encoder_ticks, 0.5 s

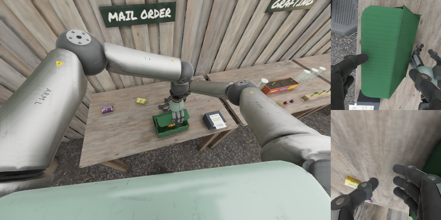R joints 73 21 -111 55 -32 23 -65, 656 -64 57, 10 55 -83, -93 -23 -27, 24, tips 0 -22 145, 23 21 146, 0 20 147, -23 20 147. L joints 102 -8 -112 86 -69 9 17, 484 -95 228, 8 3 -100, 97 23 8, 96, tips 0 49 145, 23 -37 147, 0 -64 147, -23 -65 147. Torso joints 911. Base. Head -6 55. Camera 129 -9 776, 57 -6 -82, -10 -99 0
2876,2285,791,2676,1684,2306,1311,24,0,-22,145,23,21,146,0,20,147,-23,20,147,3208,1962,778,3030,1259,2145,2247,96,0,49,145,23,-37,147,0,-64,147,-23,-65,147,911,0,0,2048,1980,2672

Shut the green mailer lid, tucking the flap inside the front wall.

2876,2285,791,2676,1685,2306,1311,24,0,-22,145,23,20,146,0,21,147,-23,20,146,3208,1962,778,3030,1259,2145,2247,69,0,41,145,23,-38,147,0,-43,146,-23,-44,146,911,0,0,2048,1981,2672
